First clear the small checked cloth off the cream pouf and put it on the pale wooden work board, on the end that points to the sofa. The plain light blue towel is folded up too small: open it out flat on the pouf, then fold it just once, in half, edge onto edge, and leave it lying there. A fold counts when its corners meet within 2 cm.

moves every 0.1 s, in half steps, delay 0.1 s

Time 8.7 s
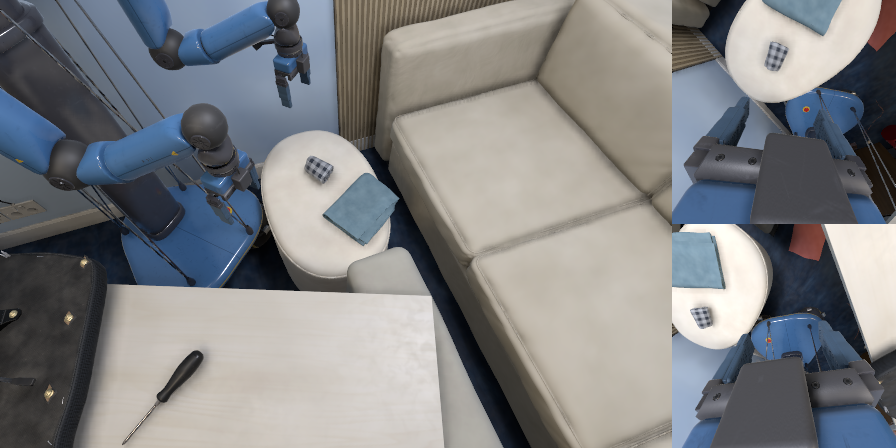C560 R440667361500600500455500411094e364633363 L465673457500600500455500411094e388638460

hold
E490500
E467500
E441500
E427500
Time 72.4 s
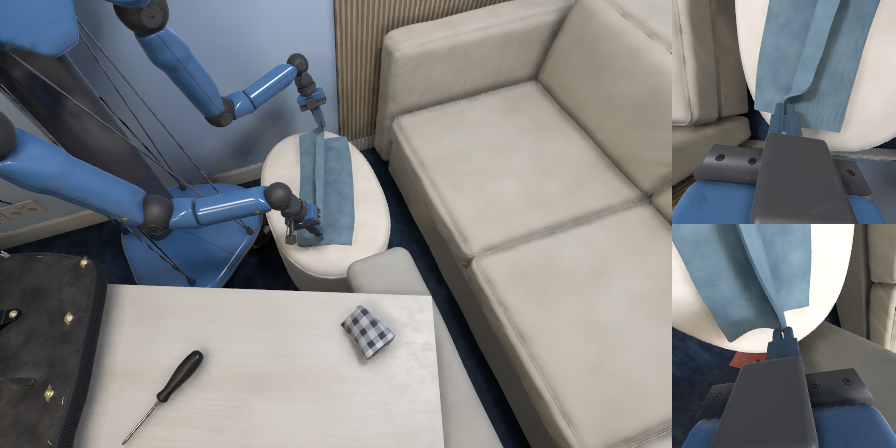C560 R479752388540592503592460502003e377692371 L479751503531588463405529490003e399700473

R544544505 L548542506501500504500
R537540503 L538536507501500504500
R528532502 L531530505
R520522502 L521522503501500502500
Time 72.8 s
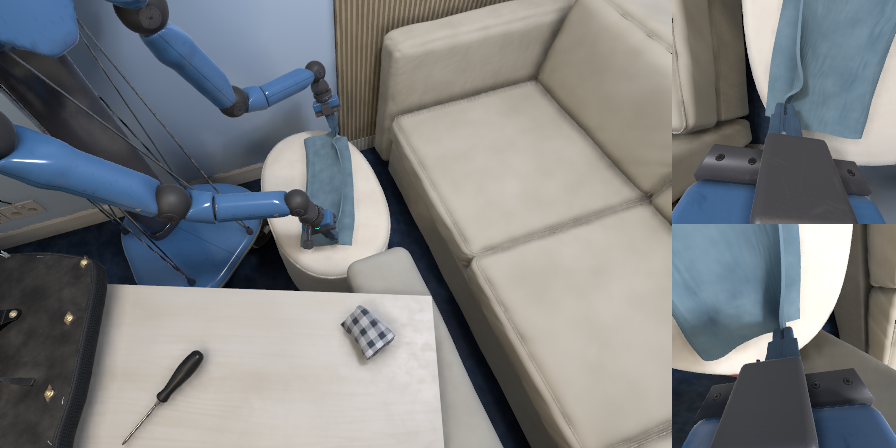C560 R490761389542591503591458502003e391683374 L490760504527589463404526490003e410696479

R511514501 L513512502
L505504503
L501500502
hold
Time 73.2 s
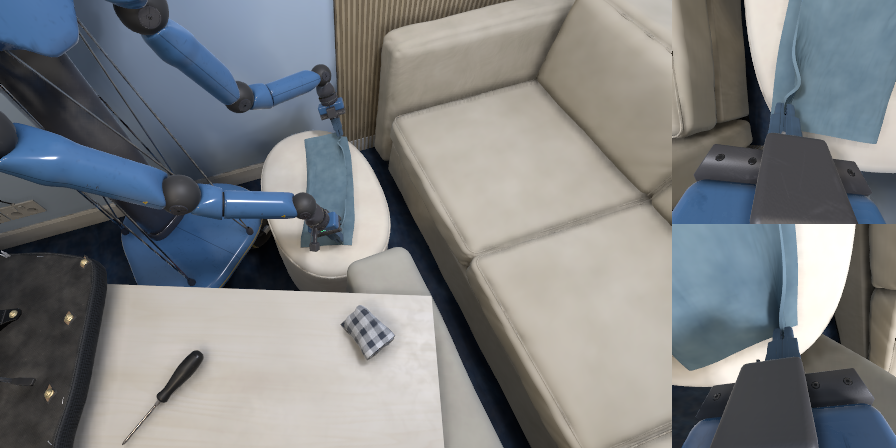C560 R493765389542591503591458502003e397677375 L493764504527589463404525490003e413695481

hold
R500500500499500498500
hold
hold
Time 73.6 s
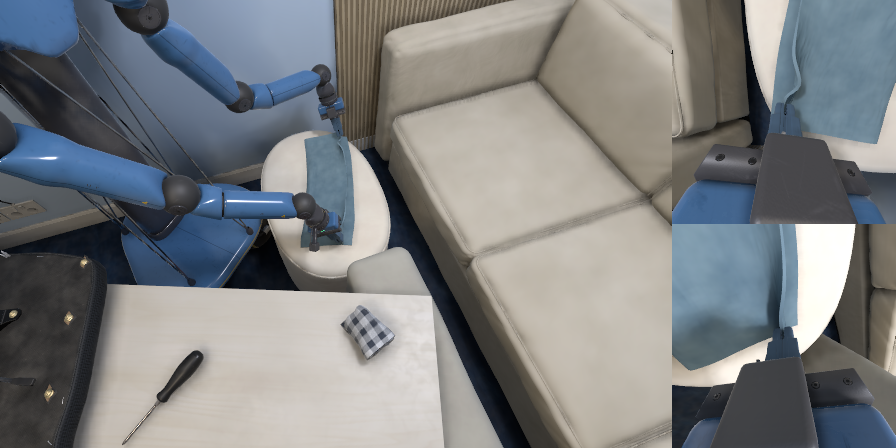C560 R493765389542591502591458502003e397677375 L493764504527589463404525490003e413695481

hold
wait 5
R500500500500500500540 L500500500500500500540
R500500500500500500540 L500500500500500500540
R502500499500500500540 L500498500500500500540
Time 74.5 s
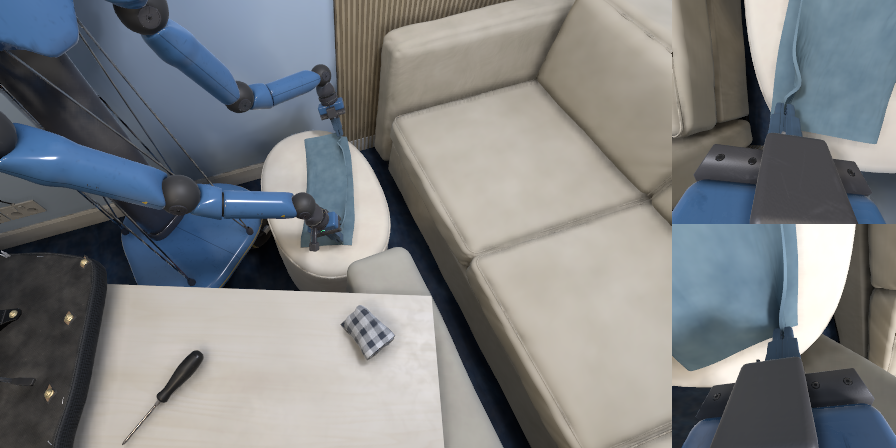C560 R493765389542591502591458502003e397677375 L493764504527589463404525490003e413695481

R499498498500500500540 L500498500500502500540
R500498500502500499540 L500500500500502500537
R500500500500500500531 L500500500500500500500
hold
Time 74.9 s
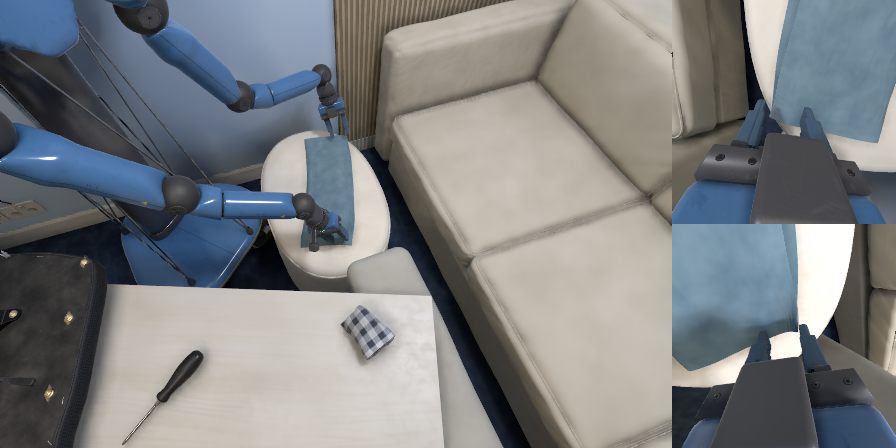C560 R493765389542590503590457502043e397678375 L493764504526589463404525491058e414695481

hold
hold
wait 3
R500498500 L500498500
R503494500 L503494500
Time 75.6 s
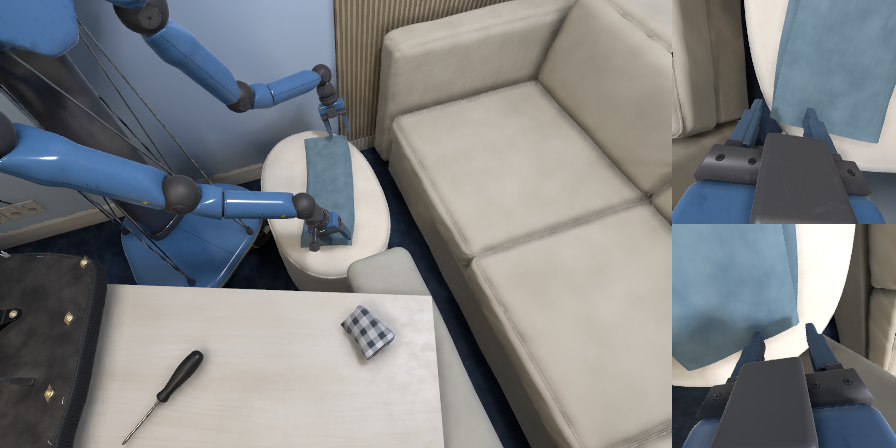C560 R493765389542591502591458502060e397677375 L493764504526589463404525491060e414695481

R503486500 L504486499
R506476500 L506476500
R503466500 L504464502502500499500
R496452498 L496452501505498496500
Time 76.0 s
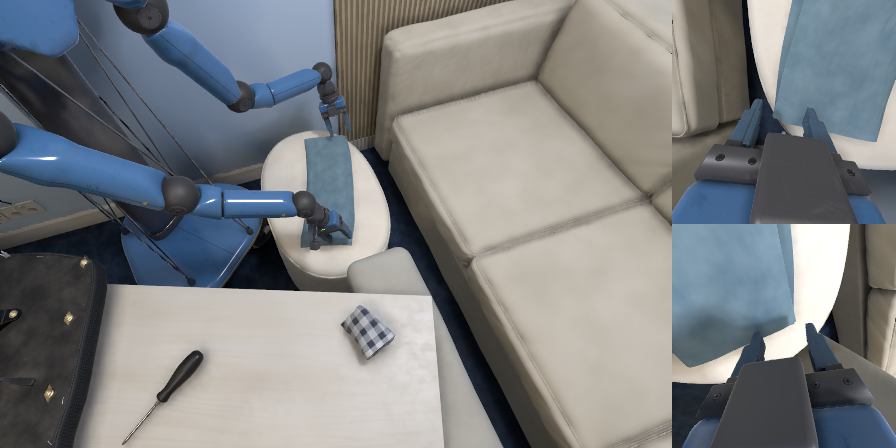C560 R493762389542591502591458502060e396678375 L494761504526589463404525491060e414695481

R479442497502500499500 L483442502508498493500
R462434496 L469436503511498491500
R451436495500500497500 L459436504512496490500
R449444496 L456442504511496491500
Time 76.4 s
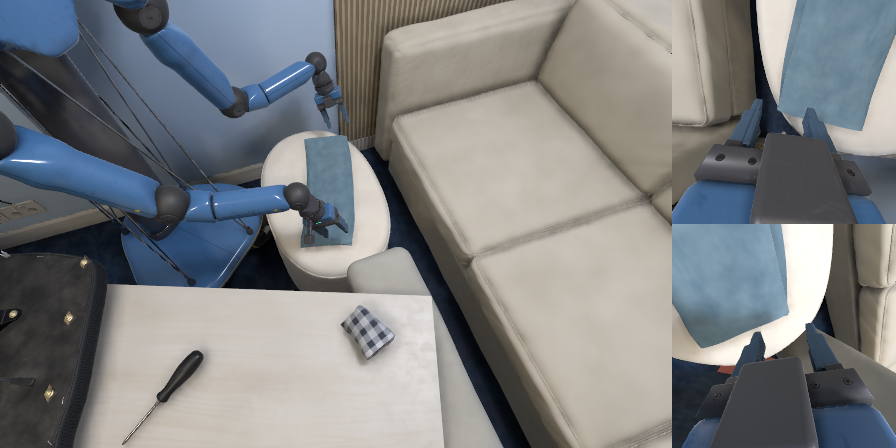C560 R489750388543590503590457502060e386686373 L491749505531590469405530491060e407698477

R456454498 L461454504509498492500
R470468499 L473470502506498495500
R482482500 L484482500503498497500
R492494499
